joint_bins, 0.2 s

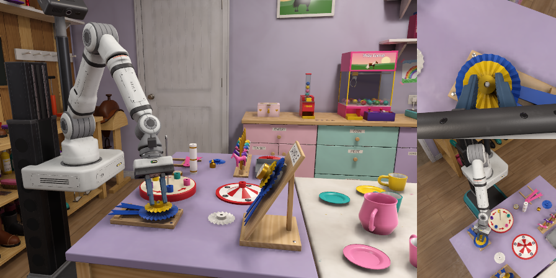R joints 33 32 113 -74 15 -83, 530 -370 60, 28 -48 -83, -87 -50 0, 25. Torso joints 396. Camera 813 -1141 415, -17 96 -22, 98 17 -1

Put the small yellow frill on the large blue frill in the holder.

128 128 128 129 128 127 91 128
